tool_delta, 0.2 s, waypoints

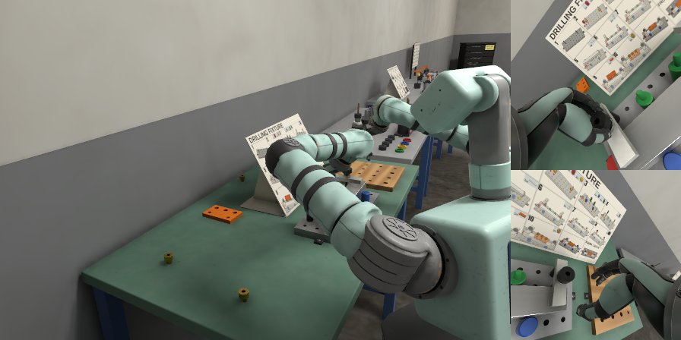R 359 411 1231, 0 100 -1, -35 0 94, 49, tips 13 8 104, 21 70 105, 6 70 105. L 186 467 1034, 0 100 0, 86 0 -51, 27, tips 12 -19 104, 20 -57 105, 5 -58 105. Base. Camera 589, -1 34 94, 100 4 0

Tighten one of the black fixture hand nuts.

R506504504500500482501t500501500i500500500m500500500 L500501500500500500485t500482495i499509498m500510497 B500500500
